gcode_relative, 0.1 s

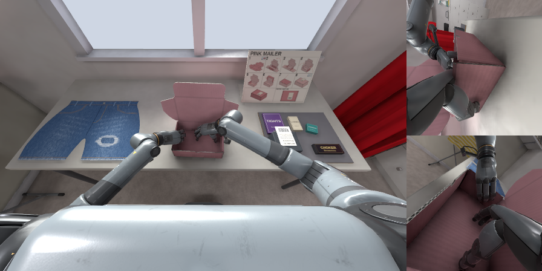R 493 -19 18, 5 1 -100, 21 98 2, 88, tips 17 -5 124, 28 99 125, 6 100 125, -17 99 121. L 502 145 31, 67 -1 -74, -4 100 -6, 9, tips 15 -37 121, 25 -62 123, 6 -63 123, -14 -64 120. Base. Camera 112 -1 669, 53 0 -85, 0 -100 0

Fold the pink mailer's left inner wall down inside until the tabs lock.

T1 G91 G1 X0.0 Y0.0 Z0.0 A0.0 B0.0 C0.0 S73.1
T2 G91 G1 X0.1 Y-0.1 Z-1.8 A0.0 B0.0 C0.0 S0.5
